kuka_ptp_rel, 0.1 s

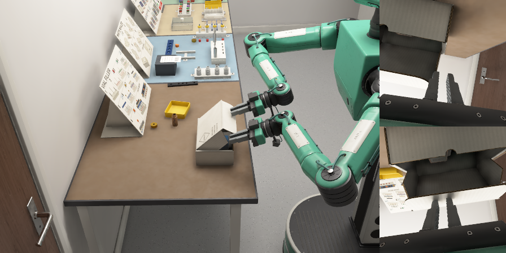R joints 79 16 -101 119 6 -100 100, 575 27 164, 94 3 -35, -4 100 -2, 15. L joints 65 52 -90 131 -2 -75 90, 584 178 140, 92 -8 -38, 7 100 -3, 15. Torso joints 685. Base. Camera 657 1409 1075, 6 -81 -58, -100 -4 -5

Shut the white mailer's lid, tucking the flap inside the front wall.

R: GRIP(15.1)
L: PTP_REL {A1 2.84, A2 2.53, A3 0.81, A4 -1.08, A5 8.26, A6 5.47, A7 -3.85}
